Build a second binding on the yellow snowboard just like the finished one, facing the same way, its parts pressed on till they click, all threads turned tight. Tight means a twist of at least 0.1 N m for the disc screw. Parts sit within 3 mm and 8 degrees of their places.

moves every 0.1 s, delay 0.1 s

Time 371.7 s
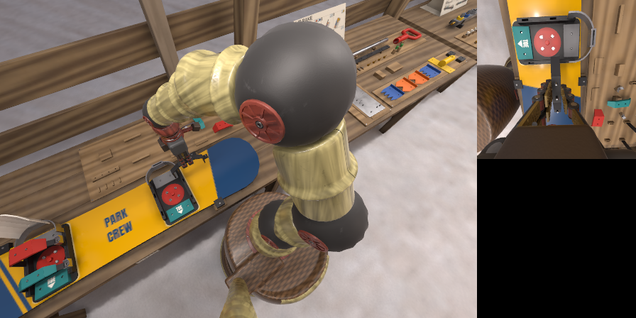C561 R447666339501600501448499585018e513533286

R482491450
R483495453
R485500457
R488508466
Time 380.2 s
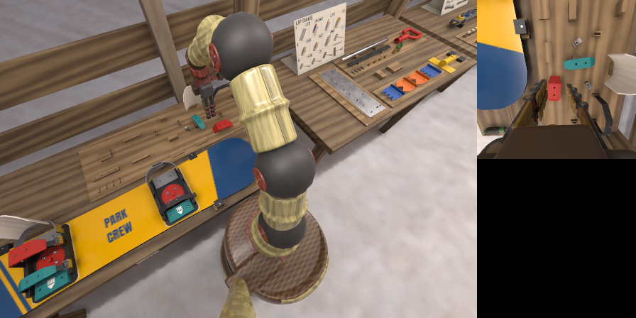C561 R463677415500600499448501585043e501551332

R514498552
R514498551
R514498551
R514498551
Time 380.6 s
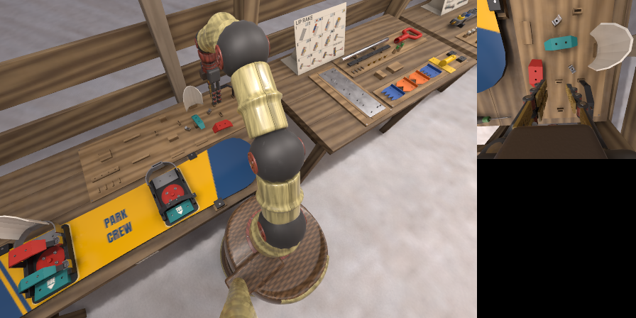C561 R468676438500600499449501586043e502561346

R514498551
R514498550
R512498546
R510498539
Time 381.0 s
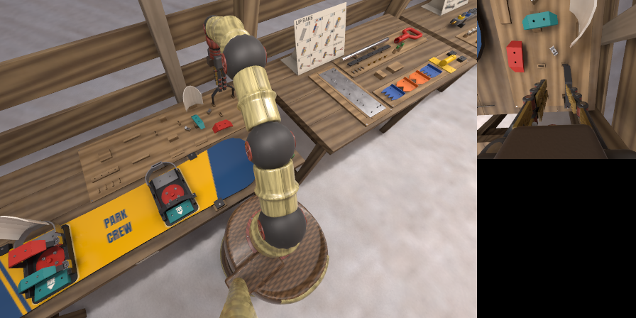C561 R474676457500600499449501586043e503575361

R505498522
R502498505
hold
hold
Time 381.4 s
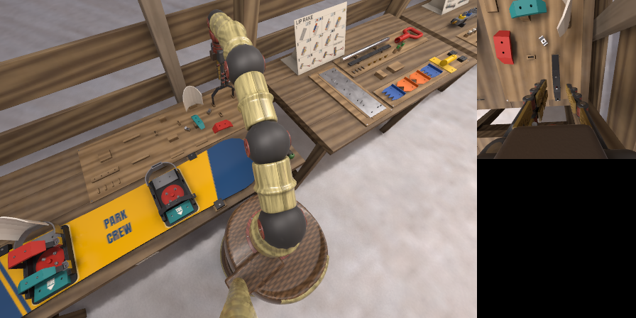C562 R477676468500600499449501586043e504586367

hold
hold
R499499499
R499499498
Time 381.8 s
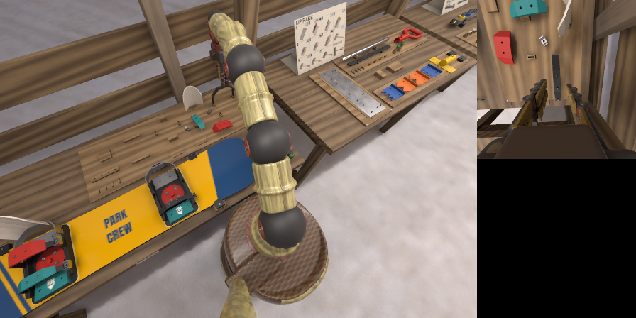C561 R476676468500600500449500586043e504585368

R499498497
hold
hold
hold
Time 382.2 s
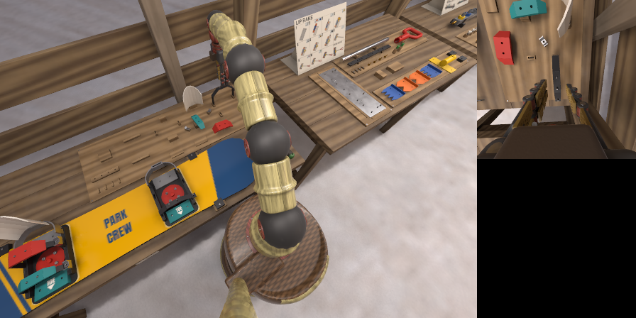C561 R476676468500600500449500586043e504585368

R499508499
R499517499
R499521498500499500500
R499517498
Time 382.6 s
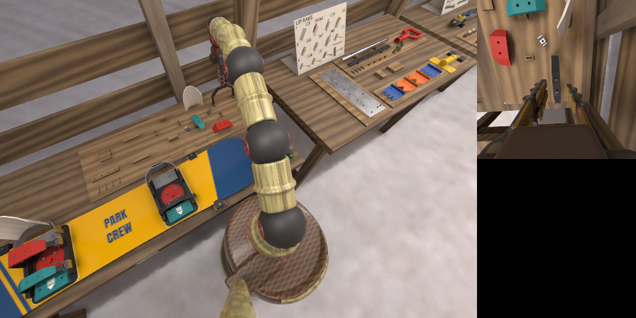C561 R476681468500600500449500586043e504587369

R499514498
R500511498
R500505498
R500500499
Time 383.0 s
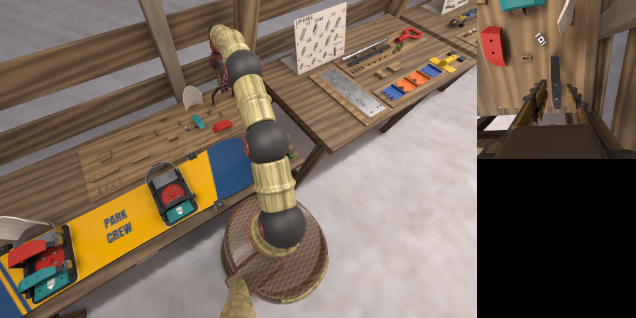C561 R476688468500600500448500585043e503590370

hold
R500498498500500500460
R500498498500500500460
R500498498500500500460
hold
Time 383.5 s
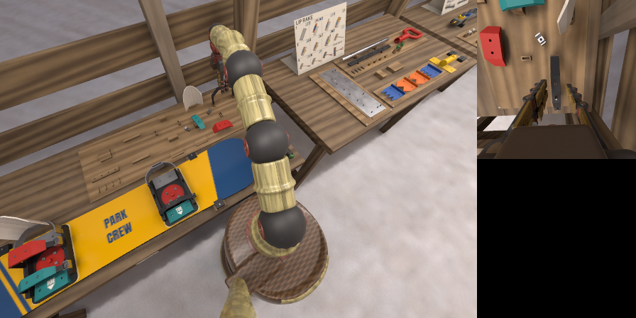C561 R476688468500600500448500585043e503590370

hold
R500498498500500500463
hold
hold
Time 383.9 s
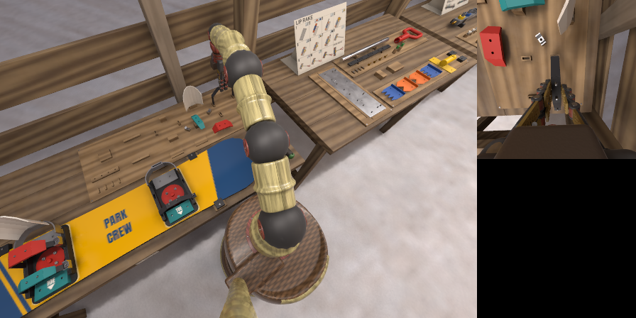C561 R476688468500600500448500585019e503590370

hold
hold
hold
hold
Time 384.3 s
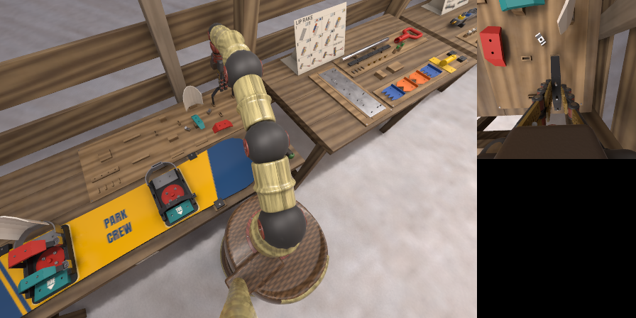C561 R476688468500600500448500585019e503591370

R500497498
R500491498
R500485498
R500482498
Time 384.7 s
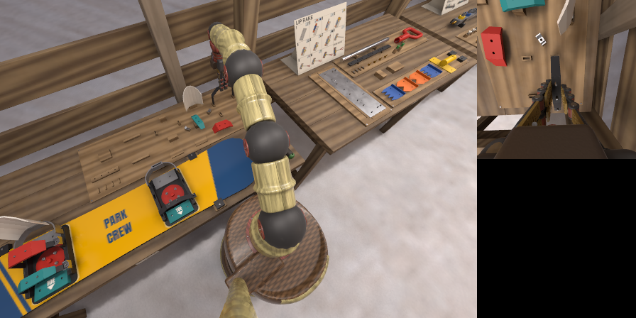C561 R476687468500600500448500585018e503590369

R500484498
R500490498
R500496498
hold
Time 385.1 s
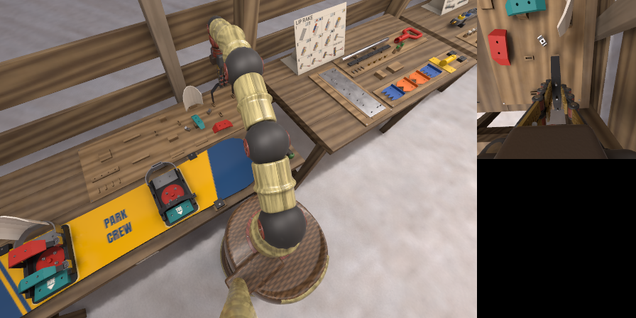C561 R476682468500600500448500585018e503588369

hold
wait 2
R500497497
R500496497
hold
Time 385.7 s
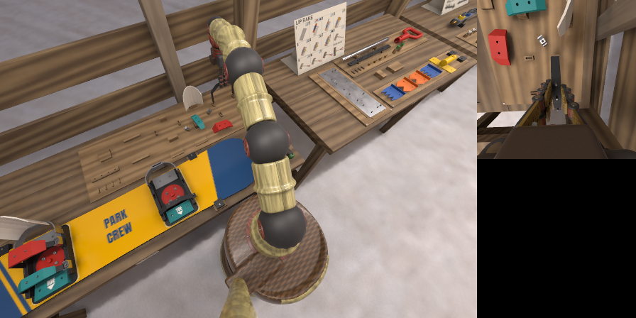C561 R476682468500600500448500585018e503588369

hold
hold
R498490492
R495482484
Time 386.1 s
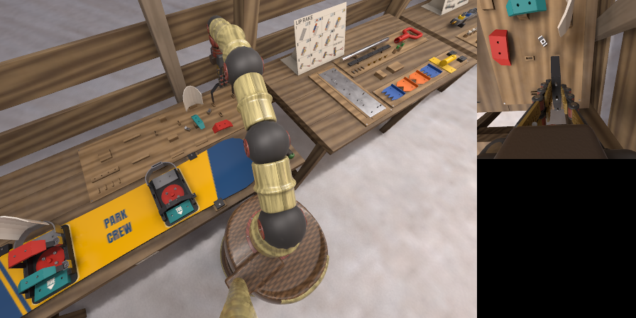C561 R476681468500600500448500585018e503587369

R489480469
R485486456
R482489449
R482489449
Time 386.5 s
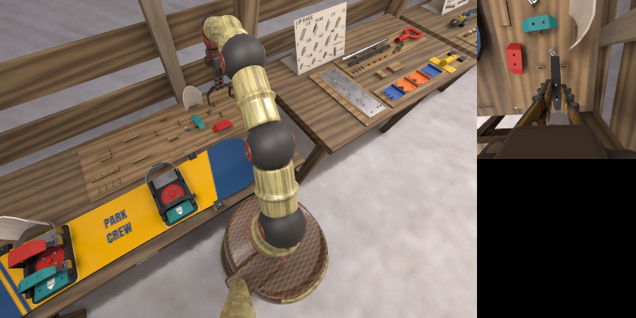C561 R471676456500600500448500585018e502574359

R481490450
R482490450
R482489450
R482489449
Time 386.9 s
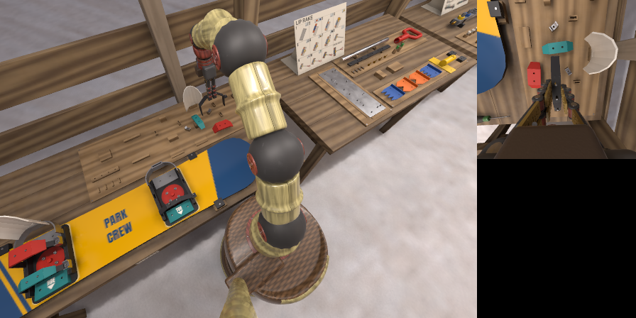C561 R463671432500600501448500585018e501560345

R482489449
R481489450
R482489450
R482489450
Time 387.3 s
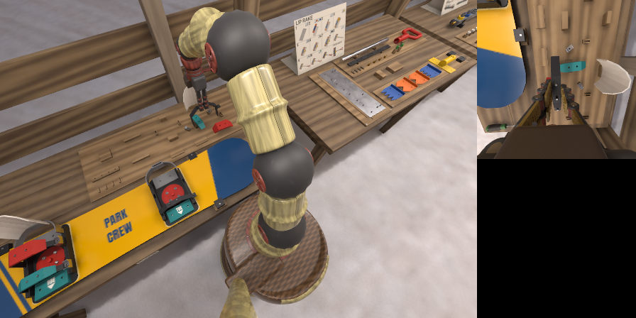C561 R455667411500600501448500585018e500550330

R482489450
R482490450500499500500
R482489450
R482489450499500501500
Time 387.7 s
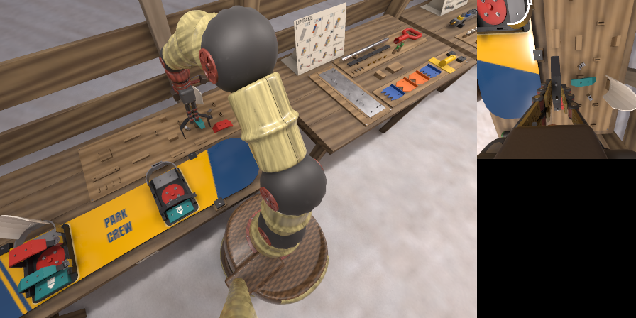C561 R447663390501600502447499585018e500543316

R483489451
R483490451
R482489451
R482489451
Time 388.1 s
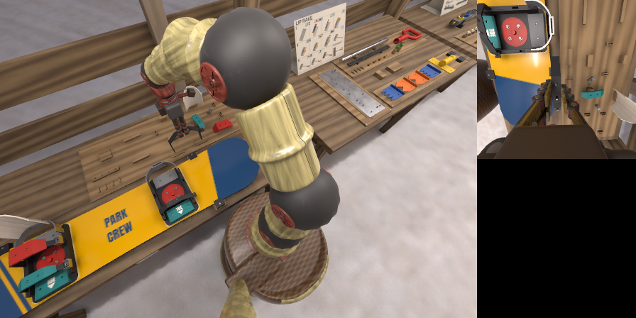C561 R439660369500600501448499585018e502537304

R483489451
R483489450
R482489450
R482490451
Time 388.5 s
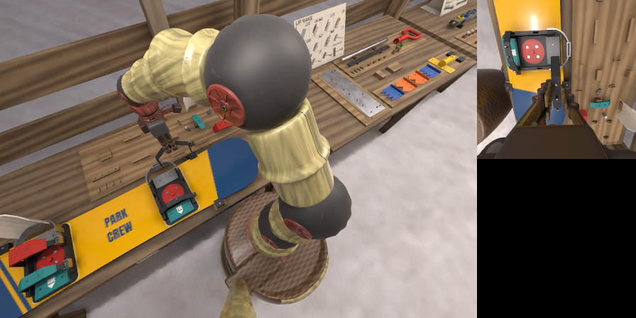C561 R432656347500600502448499585018e505534294

R483494454
R485500458
R488509466
R492517476
